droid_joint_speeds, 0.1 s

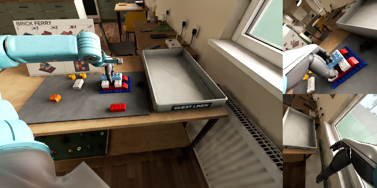R joints 145 34 -81 108 -84 100 -105, 464 -116 350, 0 0 -100, 100 0 0, 96, tips 15 -12 123, 21 106 124, 4 106 125. L joints -35 97 49 128 54 -81 86, 487 425 87, 3 1 -100, -78 -63 -4, 38, tips 15 -19 124, 21 -72 125, 4 -72 124. Torso joints 174. Base. Camera 193 44 428, 58 40 -71, 56 -83 0

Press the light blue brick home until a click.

[0.00, 0.00, 0.00, 0.00, 0.00, 0.00, 0.00, 0.00, 0.000, 0.000, 0.000, 0.000, 0.000, 0.000, 0.000, 0.000, 0.000, 0.03, -0.01, 0.00, 0.05, 0.01, -0.04, -0.08, 0.58, 0.000, 0.000, 0.000, 0.000, 0.000, 0.000, -0.003, -0.014, 0.006, -0.001, 0.000, 0.000, 0.00]
